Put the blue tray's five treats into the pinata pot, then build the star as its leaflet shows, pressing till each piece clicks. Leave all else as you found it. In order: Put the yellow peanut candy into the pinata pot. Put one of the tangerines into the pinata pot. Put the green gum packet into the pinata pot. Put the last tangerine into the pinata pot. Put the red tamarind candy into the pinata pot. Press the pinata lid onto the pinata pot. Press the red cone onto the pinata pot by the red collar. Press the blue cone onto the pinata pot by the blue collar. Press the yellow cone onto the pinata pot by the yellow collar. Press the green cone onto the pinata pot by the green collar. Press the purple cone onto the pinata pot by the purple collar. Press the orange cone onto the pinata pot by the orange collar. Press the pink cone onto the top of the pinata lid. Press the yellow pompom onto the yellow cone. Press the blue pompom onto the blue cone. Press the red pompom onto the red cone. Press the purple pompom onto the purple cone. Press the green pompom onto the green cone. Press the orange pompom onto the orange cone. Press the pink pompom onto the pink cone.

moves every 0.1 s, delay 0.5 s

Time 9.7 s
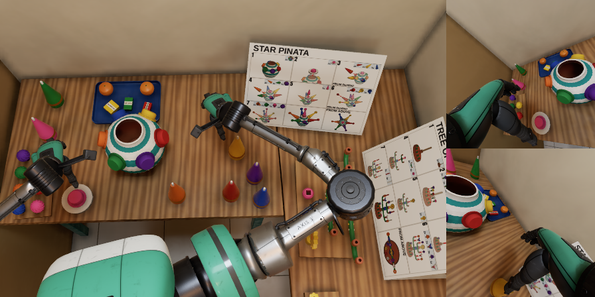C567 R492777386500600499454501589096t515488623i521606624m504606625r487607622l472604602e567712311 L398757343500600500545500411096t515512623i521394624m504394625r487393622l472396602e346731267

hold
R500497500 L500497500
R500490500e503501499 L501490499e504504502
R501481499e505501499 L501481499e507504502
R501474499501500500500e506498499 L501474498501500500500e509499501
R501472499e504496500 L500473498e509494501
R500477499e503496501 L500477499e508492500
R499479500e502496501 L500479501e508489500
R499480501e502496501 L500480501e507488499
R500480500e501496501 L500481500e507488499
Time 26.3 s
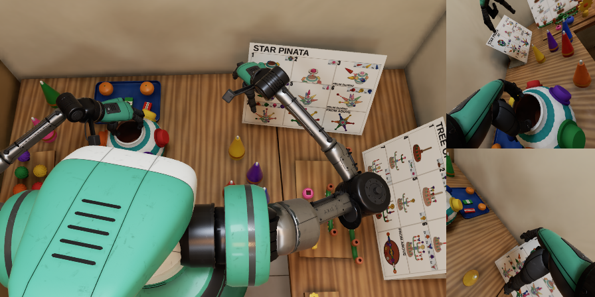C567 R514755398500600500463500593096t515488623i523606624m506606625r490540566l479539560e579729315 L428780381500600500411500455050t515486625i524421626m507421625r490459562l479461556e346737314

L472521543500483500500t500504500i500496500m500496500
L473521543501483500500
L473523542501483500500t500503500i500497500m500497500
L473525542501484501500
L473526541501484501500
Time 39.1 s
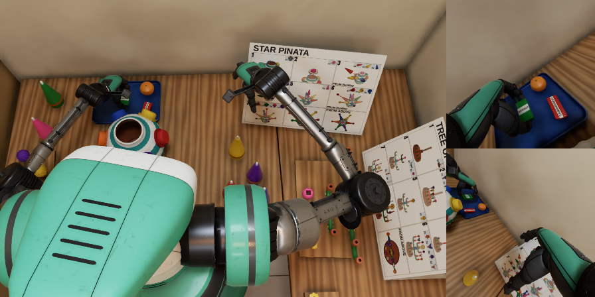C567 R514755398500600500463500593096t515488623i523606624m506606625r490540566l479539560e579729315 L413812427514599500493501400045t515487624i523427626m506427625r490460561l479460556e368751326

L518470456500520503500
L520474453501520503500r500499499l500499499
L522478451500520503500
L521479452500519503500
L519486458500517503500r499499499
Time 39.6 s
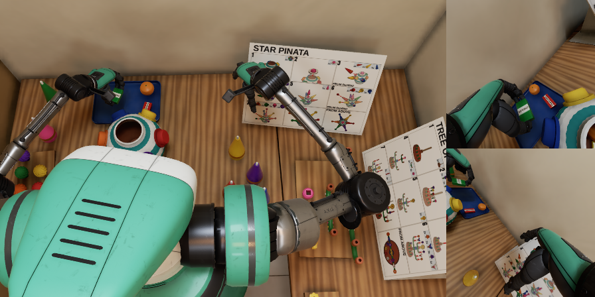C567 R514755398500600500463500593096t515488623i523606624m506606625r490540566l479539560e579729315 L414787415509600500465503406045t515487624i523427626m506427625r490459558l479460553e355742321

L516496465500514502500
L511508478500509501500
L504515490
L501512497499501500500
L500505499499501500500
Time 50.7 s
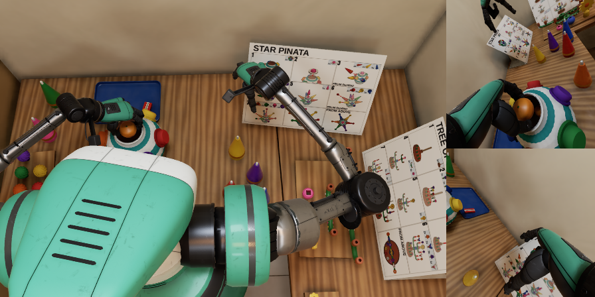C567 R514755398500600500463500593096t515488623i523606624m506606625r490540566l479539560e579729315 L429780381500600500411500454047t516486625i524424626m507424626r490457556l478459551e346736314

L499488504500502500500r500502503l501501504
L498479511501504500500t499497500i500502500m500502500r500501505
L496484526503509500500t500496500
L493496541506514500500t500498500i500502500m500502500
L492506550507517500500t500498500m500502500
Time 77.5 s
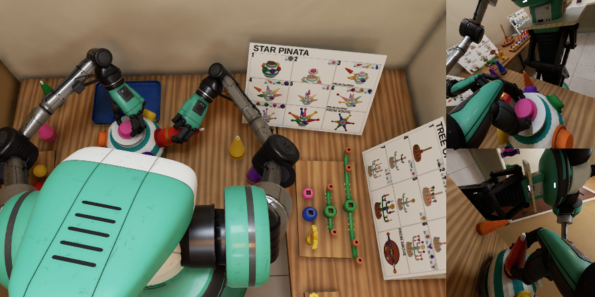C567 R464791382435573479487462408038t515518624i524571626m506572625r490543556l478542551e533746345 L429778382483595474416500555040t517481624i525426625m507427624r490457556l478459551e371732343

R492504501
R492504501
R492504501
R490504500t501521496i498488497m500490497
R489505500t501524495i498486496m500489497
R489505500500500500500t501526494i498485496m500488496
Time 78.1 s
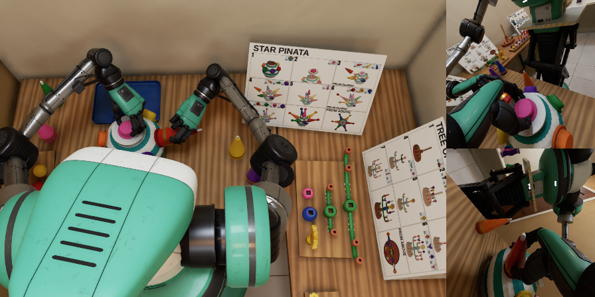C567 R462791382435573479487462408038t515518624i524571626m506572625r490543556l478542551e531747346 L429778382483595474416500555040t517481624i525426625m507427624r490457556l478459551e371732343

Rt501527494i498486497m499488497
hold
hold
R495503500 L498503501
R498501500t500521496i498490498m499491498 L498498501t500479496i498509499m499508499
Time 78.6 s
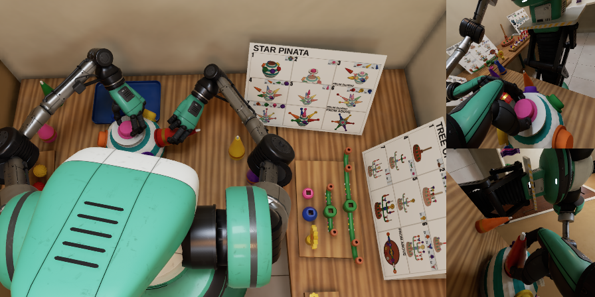C567 R461792382435573479487462408039t517518624i524571625m507572624r490543556l478542551e529747346 L429778382483595474416500555040t517482624i525427625m507427624r490457556l478459551e371732343

R500500500t500507499i499496499m500497499 L498497500t500493499i499503499m500503499
R501500500t500499500i501500500m501500500 L499498500t501501500i500501500m500501499
Rt501498500i500501500m501501500 Lt501502500i501500500m501500499
Rt501498500i500501500m500502500 Lt501503500i500499500m501500499
Rt500498500i500502500m500503500 Lt501503500i500499500m500499500
R502499500t500495500i500507500m500506500r500499501l500499501 Lt500505500i500495500m500495500r500501501l500501501
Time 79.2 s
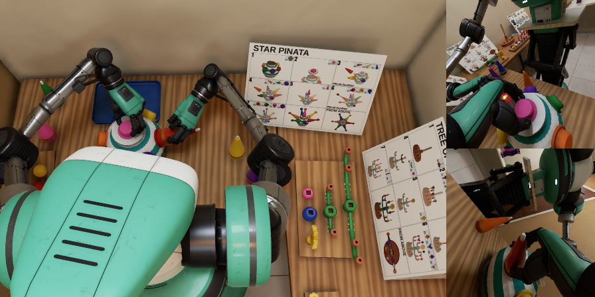C567 R461792382435573479487462408039t516518624i524571626m506572625r490543556l478542551e530747346 L428778382483595474416500555040t516481624i524426626m506426625r490457556l478459551e371732343

R509494501t499496500i499508500r500499502l501498504 Lt499506500i500493500m499491500r500501502l501502503
R519488501t499499500i499505500m500504500r500498506l500499503e517494499 L500500500499499500500i499494500r500502506l500502505
R531482502t499501500r500499504l501498505 L500500500499496500500t499502500m499497501r500501504
R539479502500499500500t499500500i500501500m500502500l500500503 L500500500500492500500m500500501l500500502
R540482497502496496500t499500500r500500502l500500503 L499500500500487500500r500502503l501500502
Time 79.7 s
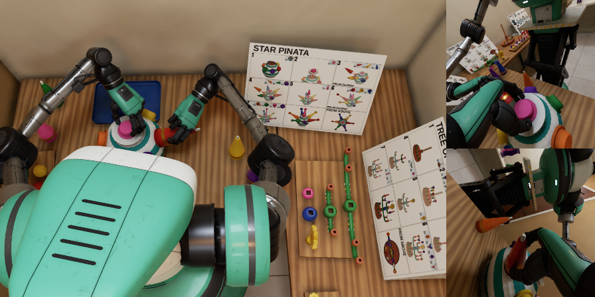C567 R461792382435573479487462408045t517515624i525574626m507575625r490543556l478542551e530747346 L428778382483595474416500555047t517485624i525423626m507423624r490457556l478459551e371732343

R536488491504493492500t500499500i500502500m499502500l500500502 L498500500500483500500r500502503
R527496485506491489500t500499500r500500502e525488496 L498500501500481500500r500501503
R519502482507490487500t500498500i500502500m500502500r500500502e522484498 L498500501501480500500l500500502
R515506480508489486500r500500502l501500501e519483500 L498500500500480500500r500499501
R515506480508489486500t500498500i500502499m500502500r500500502e516484500 L497499500500479500500r500499501l500500502
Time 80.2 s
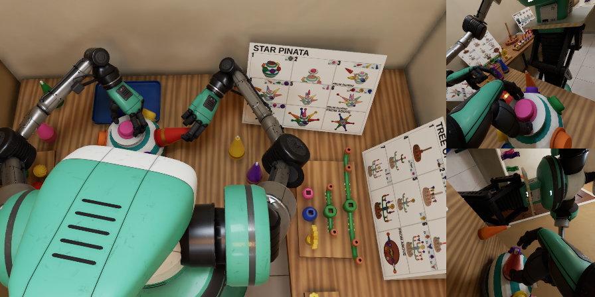C567 R475785383436574479487463408054t515512624i524581626m507581625r490541561l478540557e539744345 L428778382485595472412500548059t515490624i524417626m506416625r490459561l478461556e370732342

R515507480508489486500r500500502e514487499 L497500500500479500500r500499501
R515506480508489486500t500498500i500502500l500499501e512488499 L498500500501479500500
R514506480508489486500t500499500e510489499 L498500500500480499500
R514506480508489486500t500499500m500501500e509488500 L498500500500480499500
R514506480507489486500t500499500e508486501 L497500500500480500500
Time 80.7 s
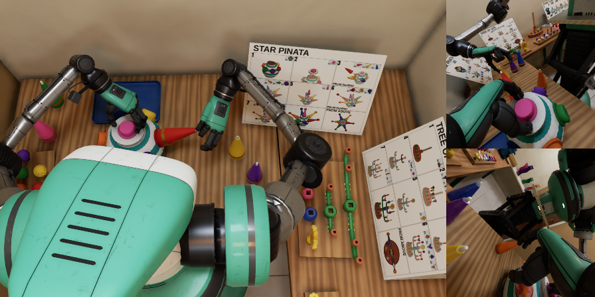C567 R487785375456588480497477403058t515510624i524583626m506583625r490541564l478540559e551738342 L428777382495595468401500516059t515490624i524417626m506416625r490460565l479461559e362734336

R515507480507489486500i500501500m500502500e507486501 L498500499500479500500
R514507480508489486500t500499500e505489501 L498500499500479500500
R514507479508489486500t500499500e504490501 L498500499500479500500
R514508479508489486500e502489503 L498500499501480500500
R515508479507489486500e499488505 L498500499501480500500
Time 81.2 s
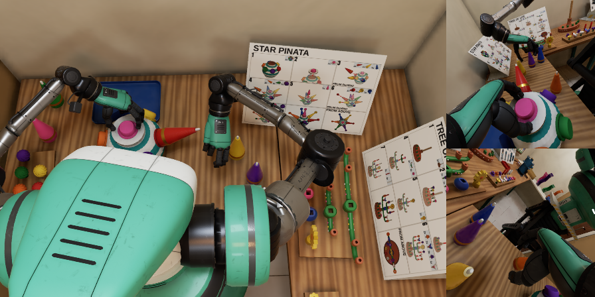C567 R496789365483598489512491401062t515509624i524585625m506585625r490541566l478539560e558731341 L427777382507595469402500480059t515490624i524417626m506416625r490460566l479461560e354734327

R515508479507489486500e498489506 L498500498500481500500
R514508479508489486500t500499500e496490507 L498500498500483500500
R514508479508489486500e493491508 L499500499500487500500
R514508479508489486500e490492510 L500500500500491500500
R515508478508490486500e487493511 L500500500500495500500
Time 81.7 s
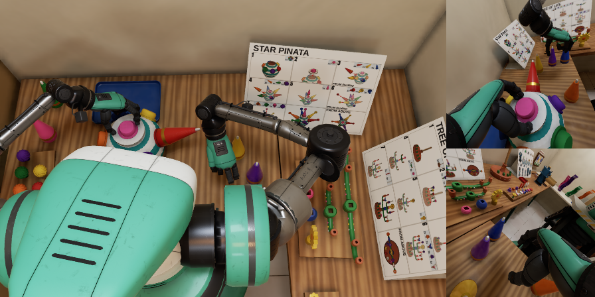C567 R504793355508600502530500405064t515508624i524586625m506586625r490541566l478539560e561725342 L427777382517595474416500446059t515490624i524417626m506416625r490460566l479461560e346731318

R515508478508490486500e484496512
R515507479508489486500e483501510
R515508480507489486500
R513508482506491488500
R511506485505493491500
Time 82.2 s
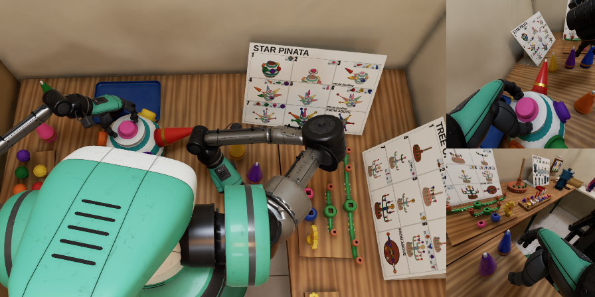C567 R512797345530593520548503413065t515507624i524586625m506587625r490541566l478539560e558720346 L426777382523595478431500427059t515490624i524417626m506416625r490460566l479461560e342728313

R508504489504495493500
R505503493503497495500
R502502496
R501500498500499499500
hold
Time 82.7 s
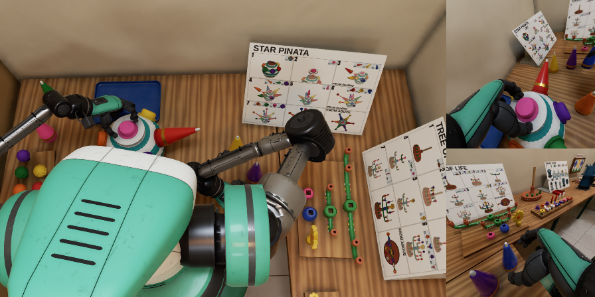C567 R520801336545581538564501423065t515507624i524586625m506587625r490541566l478539560e551722350 L426777382523595479432500427059t515490624i524417626m506416625r490460566l479461560e342728312

hold
hold
hold
hold
R500500499 L499501499
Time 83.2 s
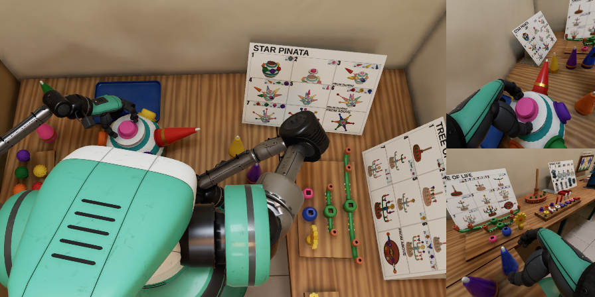C567 R522801333548577543567500426065t515507624i524586625m506587625r490541566l478539560e548725351 L426777382523595479432500427059t515490624i524417626m506416625r490460566l479461560e342728312

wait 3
R502507502 L503501500
R505514505 L505503499t500497500i500503500m500503500
R509522508501500500500 L505503499t500495500i500505500m500505500
R510525509 Lt500495500m500505500
R510526509 Lt500495500i500505500m500505500
R509524509t500503500i500497500m500497500 L500501499t500496500i500505500m500505500
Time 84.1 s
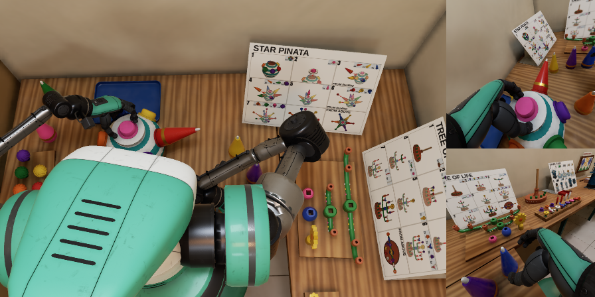C567 R522802333548577543567500426065t515507624i524586625m506587625r490541566l478539560e548725351 L426778382523595479432500427059t515490624i524417626m506416625r490460566l479461560e342728312

R508519507t500505500i500495500m500495500 Lt499496500i500505500m500505500
R506513504t500505500i500495500 Lt499496500i500502500m500505500
R503506502t500505500i500495500m500495500 Lt500496499i500503499m500503499
Rt500504500i500495500m500495500 Lt501486497i499508498m499507498r500500498l500500498
Rt500504500i500495500m500495500 L500501499500502500500t502477495i499512498m499512497r500500497l501500497
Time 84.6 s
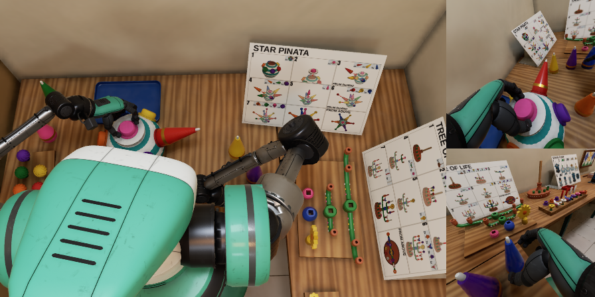C567 R527813337548576543567500426064t515507624i524586625m506586625r490541566l478539560e548728350 L428778382523595479432501427047t516484624i524423626m507421625r490460566l479461560e342729313

Rt500504500i500495500m500495500 L500500500500504500500t502475495i499513498m499513497
Rt500504500i500495500m500495500 L500500500499508500500t502475494m500515496r500500497l501499497
Rt500504500i500495500m500495500 L500500500499511500500i498513497r500500497
Rt500499500i500495500m500501500 L501500500499515500500r500500497l500500498
Rt500504500i499498500m500498500 L501499499500518500500t498475494m500514497r500500497l500500498
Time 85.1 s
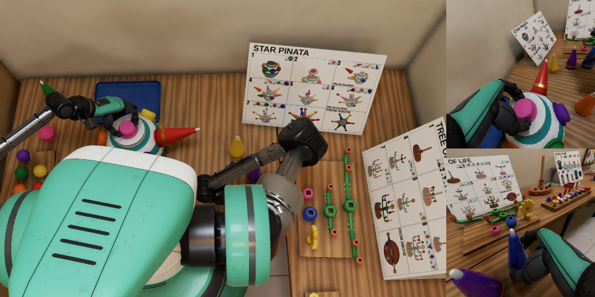C567 R529818339548577543567500426049t515514624i524578625m506578625r490541566l478539560e548730349 L428778382523595479432501427043t515482624i524426625m506422625r490460565l478461559e342729313

Rt501515498i499494499m500494499r500500498l501501498 L501499499500519501500e509503515
Rt502525495i498490498m500489497r500500497l501500497 L501500499499520501500t495474493r500499497l500499498
Rt502527493i499488497m500488496r500500497l501500497 L501500500499520501500
Rt501527493i498485496m500486496r500500497l501500497 L501500500499520501500
Rr500500497 L501500500499520501500t494474493i500512498r499499499l500499499
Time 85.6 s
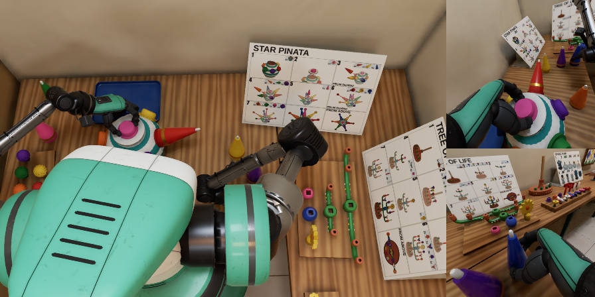C567 R529818339548577543567500426043t515515625i524572626m506575625r490541566l478539560e548730349 L428778382520595475420501440042t520482624i523426625m506423624r490460560l479460555e344730315

Rr500500497l500500498 L502500500499521501500
Rr500500497l500500498 L501500500499521501500
L501500500499520501500t494474493m501512497r500498499
Rr500501497l500501498 L501500500499520501500
L502500499500520501500
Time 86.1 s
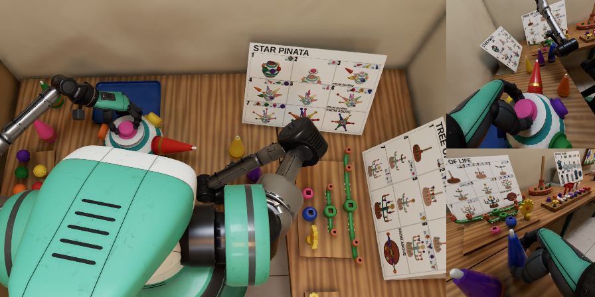C567 R529818339548577543567500426038t515519624i524571626m506573625r490540562l479539556e548730349 L428778382510595471405501470042t519482625i523427625m505424624r491459557l479459552e349732322

L501500499500520501500
Rr499501499l500501499 L501500500500520501500
L501500500500520501500e517495517
L501500500500520501500
Rr500501499l500501499 L501500499500518501500t494474493m501513497
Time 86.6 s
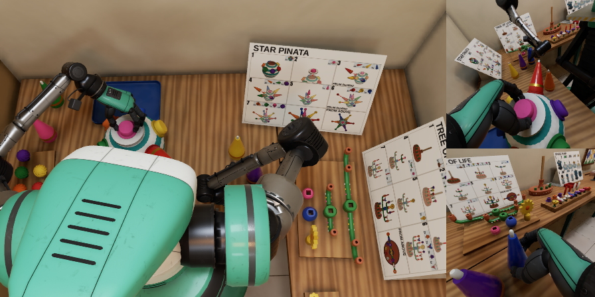C567 R529818339548577543567500426038t515519624i524571625m506573625r491541558l479540553e548730349 L428778382500595468400501504041t517482624i524427625m505423625r490457556l478458551e357734331

L501500499500515501500
L501500499500512501500
L500500500500508501500
L500503500500501501500
L499505500500495501500
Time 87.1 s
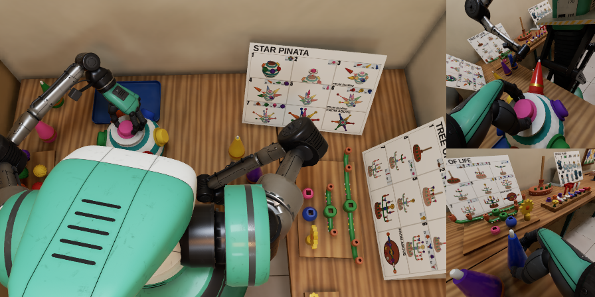C567 R529818339548577543567500426038t515519624i524571625m506573625r490542557l478541552e548730349 L428778382490595471407501536041t516482624i524427625m506423625r490457556l478458551e365733338

L499506500
Lt498475494
hold
hold
hold
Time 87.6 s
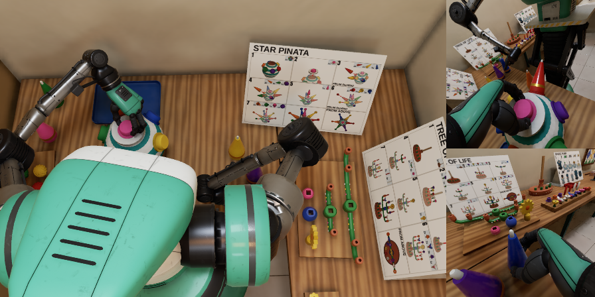C567 R529818339547577543567501426038t515519624i524571625m506573625r490543556l478542551e548730349 L428778382486595472412501547041t514482624i524427625m507423625r490457556l478458551e369733341

R498488501500499501500 Lt500475494
R495477503500497502500
R489477508501492505500
R482485512501487507500
R478491515501484509500
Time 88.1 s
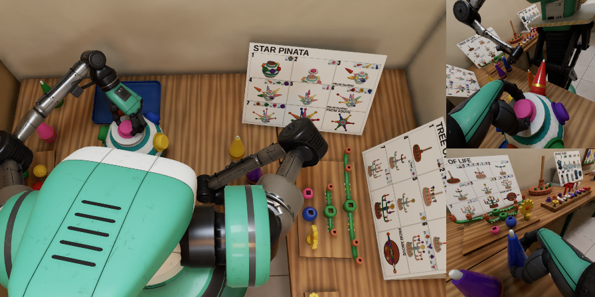C567 R529818339547577543567501426038t515519624i524571625m506573625r490543556l478542551e548730349 L428778382487595472410501544041t513481624i524427625m508422625r490457556l478458551e368733341

R477494516502483510500 Lt501475494
R477496516502483510500
R477496516502483510500
R477496517502483510500
R477496517502483511500
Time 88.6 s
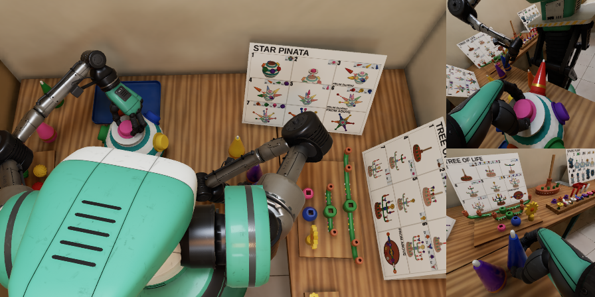C567 R523810342535579550576507435038t515519624i524571625m506573625r490543556l478542551e549724350 L428778382487595472410501544041t514481624i524427625m508422625r490457556l478458551e368733341

R477497516501483511500e508492498
R478497517501483510500e516500492 Lt502475494m498514497
R478497517501482510500e521506487
R478496517502482510500e522505486
R478496518502483511500t503526493i499486497m499486495e518499489 L499505500500499501500
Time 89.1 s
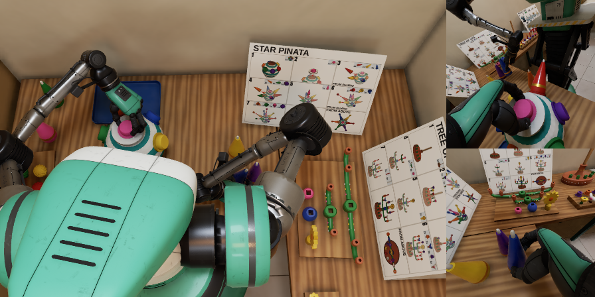C567 R510808350504581558589524461038t515519624i524571625m506573625r490543556l478542551e548718353 L428778382487595472410501544041t514481624i524427625m508422625r490457556l478458551e368733341

R479496519502483511500
R480496520502483511500
R482496521502483511500 Lt503475494
R483496522502483512500
R484495523502483512500
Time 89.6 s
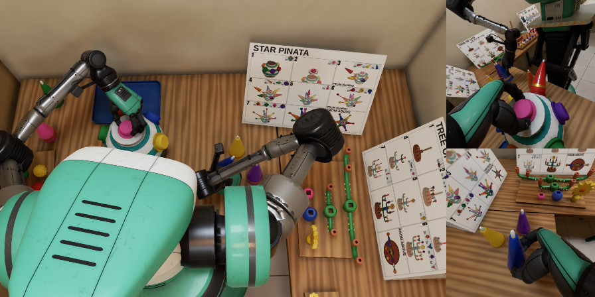C567 R497806359472578557591541489038t515519624i524571625m506573625r490543556l478542551e555718349 L428778382487595472411501545041t514481624i524427625m507422625r490457556l478458551e368733341

R485495524502484512500
R487496525502484512500 Lt504474494
R488495527502484512500
R489495528502484512500
R489494529502484512500
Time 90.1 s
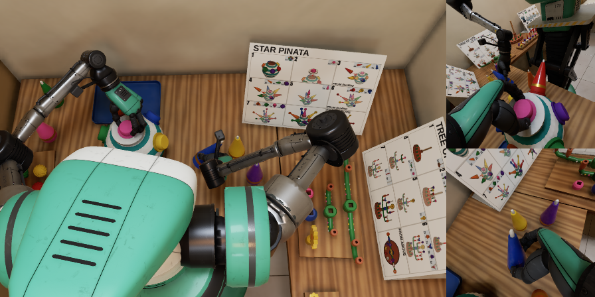C567 R486804369442567546580558516038t516519624i524571626m506573625r490543556l478542551e561713345 L428778382487595472410501544041t514481624i524427625m507422625r490457556l478458551e368733341

R491494529501484512500e498490502
R492494531501484512500e495490505
R493494532502485513500e491494508 Lt505474493
R493494532502485513500e490497509
R493494532501485513500
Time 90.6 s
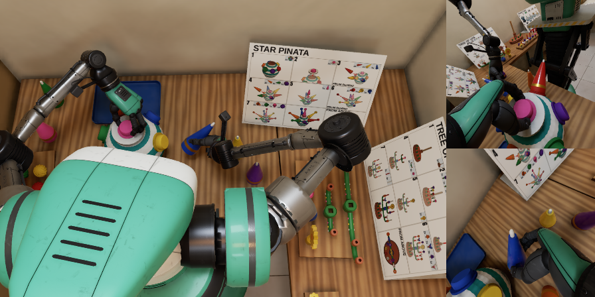C567 R478801381419551529558571539038t516519624i524571626m506573625r490543556l478542551e566709341 L428778382487595472410501545041t514481624i524427625m507422625r490457556l478458551e368733341

R493493533501485513500e488513509
R493494533502485513500e489523507
R493495532502485512500e487530506
R492495531502485512500e482535507
R490495527501486511500e477534507
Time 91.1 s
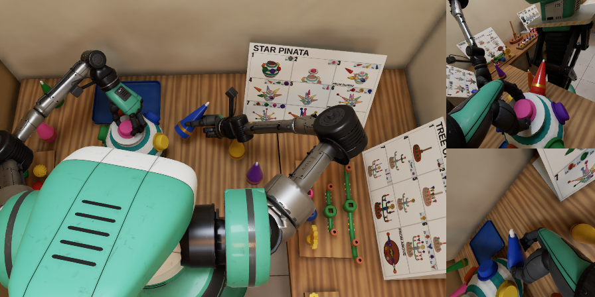C567 R474797395405531505529580553038t516519624i524571626m506573625r490543556l478542551e563705344 L428778382487595472411501545041t515481624i524427625m507422625r490457556l478458551e368733341

R487498520501489510500
R483501508501493507500
R482503497500497503500 Lt506475493
R488503495
hold
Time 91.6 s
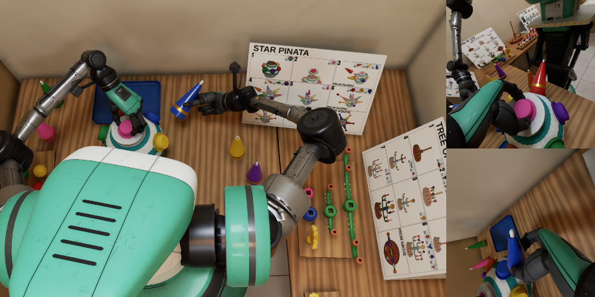C567 R469793411403509479495580559038t516519624i524571626m506573625r490543556l478542551e556716348 L428778382487595472411501545041t515481624i524427625m507422625r490457556l478458551e368733341

R500500500
hold
hold
hold
R493499500
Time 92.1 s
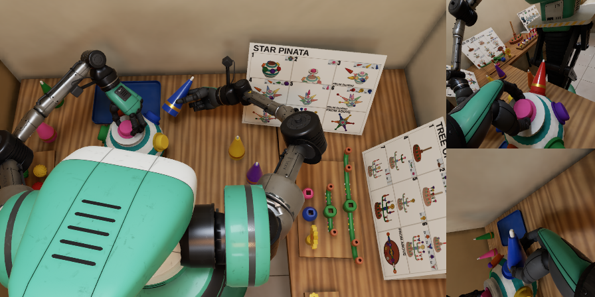C567 R463793412404502471483579559038t516519624i524571626m506573625r490543556l478542551e548725351 L428778382487595472411501545041t515481624i524427625m507422625r490457556l478458551e368733341

R485498500
R479496500
R478496499500499500500
R482498497
R486502494
R490504493
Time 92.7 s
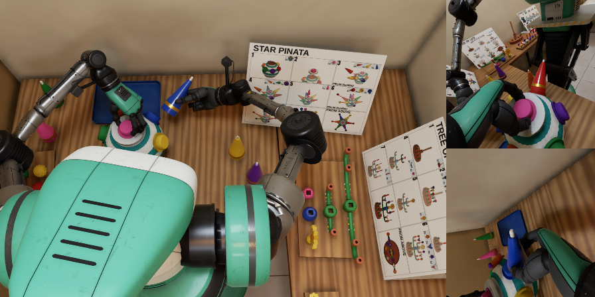C567 R461793412404502471483579559038t516519624i524571626m506573625r490543556l478542551e548725351 L428779382487595472411501545041t515481624i524427625m507422625r490457556l478458551e368733341

R493504493t501527493
R496502496
hold
hold
Lt507475494i498512497m498515496
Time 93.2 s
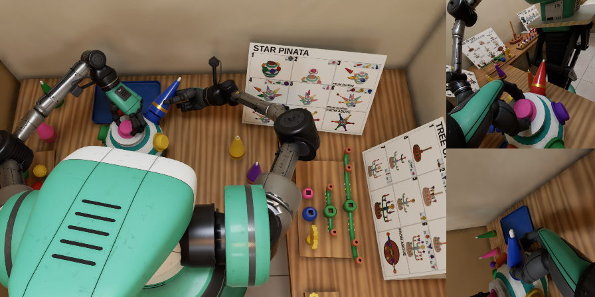C567 R452792410405501470483579558038t516519624i524571626m506573625r490543556l478542551e544725352 L428779382487595472411501545041t515481624i524427625m507422625r490457556l478458551e368733341

R500500500
R498501498
R496503496
R495504494 L499505500
R495503494
R495503494
R494504493
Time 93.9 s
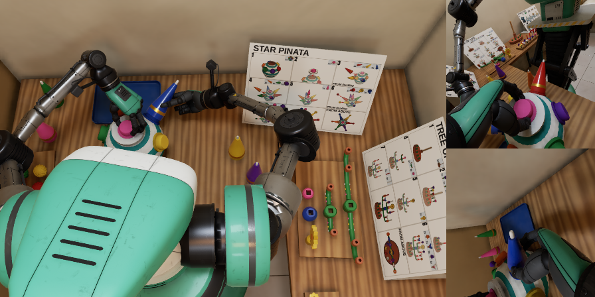C567 R451793409405502470483579559038t514519624i524571626m506573625r490543556l478542551e544726352 L428779382487595472411501545041t516481624i524427625m507422625r490457556l478458551e368733341

R492505491
R491505489
hold
hold
hold
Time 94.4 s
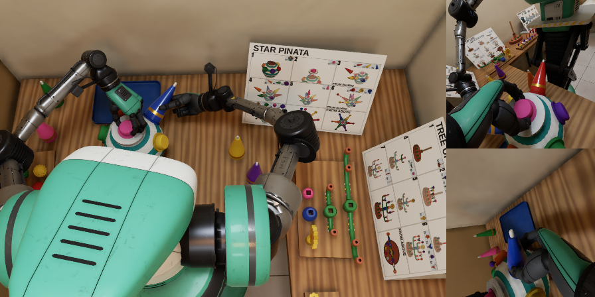C567 R449794407404502471483579559039t515519624i524572626m506573625r490543556l478542551e544727352 L428779382487595471411501545041t516482624i524427625m507422625r490457556l478458551e369733341

hold
R491504491499497499500
R490504491499496499500
R490503491499496499500 Lt504474494m499514497
hold
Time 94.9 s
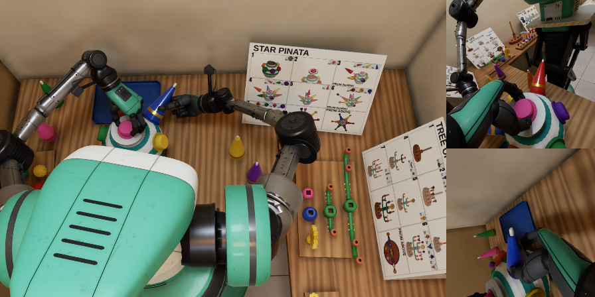C567 R449795407404501472484579559039t518519625i525572626m506573625r490543556l478542551e544727352 L428779382487595471411501545042t517482624i524428625m507423625r490457556l478458551e368733341

hold
hold
R495502493
R497501496t499521495i498489497m500490497
R498500497t500507499i499496499m500496499
R499500498t500499500i500501500m500501500 Lt503474494
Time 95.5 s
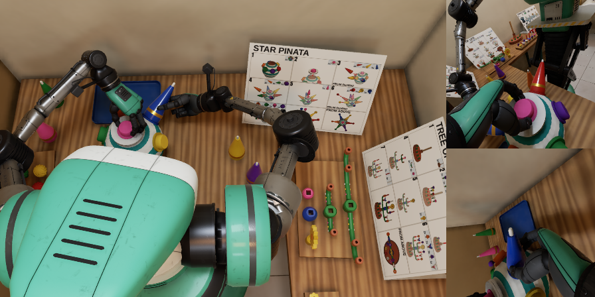C567 R448795407405502470483579559039t518519625i525572626m506573625r490543556l478542551e543727352 L428779382487595471411501545042t518482624i524428625m507423625r490457556l478458551e368733341

Rt500498500i500501500
R498500498t500498500i500501500m500501500
Rt500497500i500501500m500502500
R501500500t500495500i499506500m500505500r500499502l500499501
R511500503t498497500i499506500m500505500r500497503
R523499507t498499500r500498506l501498505
